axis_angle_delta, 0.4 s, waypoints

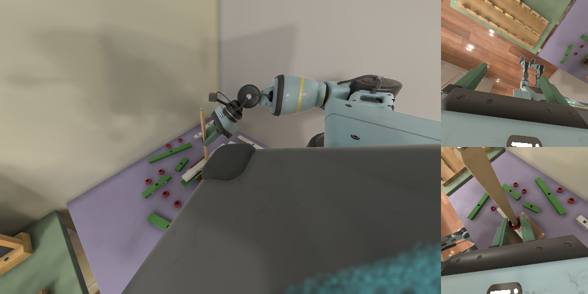R 383 -400 191, 52 50 -70, 70 -72 0, 24. L 372 344 548, 0 0 -100, 0 -100 0, 110. Base. Head -63 45. Camera 152 -72 550, 32 -63 -71, -89 -46 0

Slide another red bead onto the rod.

right position: 0.0 0.0 -6.6; rotation: -0.86 0.35 -0.38 0.1; gripper: 1.2
left position: 0.0 0.0 0.0
base: 0.0 0.0 0.0
